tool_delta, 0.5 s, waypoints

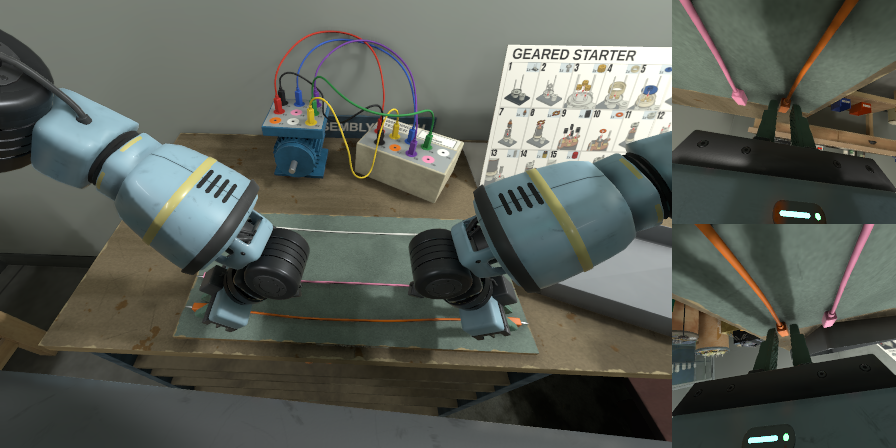R 282 469 184, 71 70 -7, 10 0 100, 18. L -221 470 206, -71 71 4, -6 -1 -100, 19. Base. Camera 1349, 0 77 63, 100 0 0

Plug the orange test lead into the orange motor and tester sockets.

R504500504500500500500 L504500504500500500500 B500500500
